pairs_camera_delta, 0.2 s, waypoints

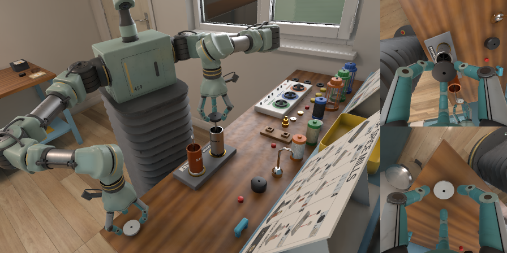R -183 278 751, 11 82 56, 52 -53 67, 63, tips 0 -39 147, 34 19 146, -34 20 147. L 89 -41 899, 11 82 56, 85 21 -49, 45, tips 0 31 146, 25 -15 146, -27 -15 146. Base. Camera 680, -11 -82 -56

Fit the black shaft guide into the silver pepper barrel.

R: position x=+0 y=+0 z=+0 grip=+1 thumb thumb_x=+0 thumb_y=+0 thumb_z=+0 index index_x=+0 index_y=+0 index_z=+0 middle middle_x=+0 middle_y=+0 middle_z=+0 | L: position x=+0 y=+0 z=+0 grip=-15 thumb thumb_x=+0 thumb_y=-10 thumb_z=-3 index index_x=-13 index_y=+7 index_z=-4 middle middle_x=+14 middle_y=+8 middle_z=-5 | base forward=+0 left=+0 turn_left=+0.0
